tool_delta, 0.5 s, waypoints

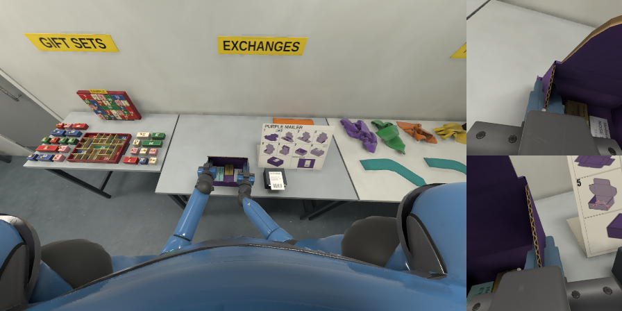R 78 807 460, 10 18 98, 99 4 -11, 7. L -137 783 463, 0 47 88, 100 -3 2, 7. Base. Camera 927, 0 84 55, 100 0 0

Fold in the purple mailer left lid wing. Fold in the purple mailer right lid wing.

R488503497507516495494 L485497498495516506517 B500500500
